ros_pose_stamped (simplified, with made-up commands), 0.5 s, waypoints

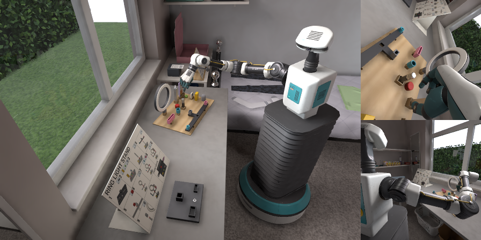R 510 -564 141, 17 -18 -97, 82 57 4, 20, tips 15 22 124, 15 71 125, 6 43 74, -10 40 66, -21 39 60. Base. Camera 1141 722 1002, -32 -71 -63, -90 44 -4
pose: {position: {x: 0.5097, y: -0.5639, z: 0.1410}, orientation: {x: 0.463, y: 0.878, z: -0.039, w: 0.119}}
gripper: {position: 0.0202}
thumb: {thumb_x: 0.0145, thumb_y: 0.0222, thumb_z: 0.1242}
index: {index_x: 0.0150, index_y: 0.0714, index_z: 0.1251}
middle: {middle_x: 0.0060, middle_y: 0.0434, middle_z: 0.0743}
ring: {ring_x: -0.0101, ring_y: 0.0404, ring_z: 0.0659}
little: {little_x: -0.0214, little_y: 0.0391, little_z: 0.0598}
base: {forward: 0.0000, left: 0.0000, turn_left: 0.000}

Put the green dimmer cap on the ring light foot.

pose: {position: {x: 0.4706, y: -0.6454, z: 0.0539}, orientation: {x: 0.316, y: 0.930, z: -0.061, w: 0.181}}
thumb: {thumb_x: 0.0143, thumb_y: 0.0218, thumb_z: 0.1244}
index: {index_x: 0.0147, index_y: 0.0716, index_z: 0.1251}
middle: {middle_x: 0.0060, middle_y: 0.0434, middle_z: 0.0744}
ring: {ring_x: -0.0101, ring_y: 0.0404, ring_z: 0.0657}
little: {little_x: -0.0212, little_y: 0.0391, little_z: 0.0600}
